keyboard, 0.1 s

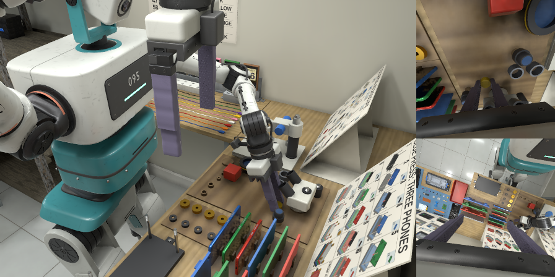R -29 247 420, 0 100 0, 33 0 94, 128. L 188 681 680, 29 94 -18, 51 0 86, 29. Base. Camera 1503, -1 55 83, 100 2 0

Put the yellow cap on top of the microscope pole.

L> a2 r4 w1 x13
